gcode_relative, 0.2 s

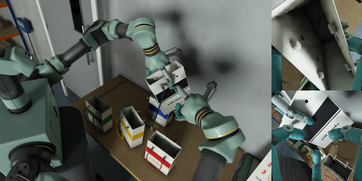R 566 -125 1358, 17 91 -39, 52 -42 -75, 48, tips 0 -32 133, 28 16 133, -28 16 133. L 565 -2 1337, 42 -20 -89, -1 -98 22, 64, tips 0 50 147, 31 -18 146, -28 -21 146. Base. Camera 224 -480 1801, 29 67 -68, 94 -35 6

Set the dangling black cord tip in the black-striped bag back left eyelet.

T1 G91 G1 X-9.8 Y-4.7 Z-31.8 A-4.0 B13.3 C-7.7 S47.8
T2 G91 G1 X0.0 Y0.0 Z0.0 A0.0 B0.0 C0.0 S48.6
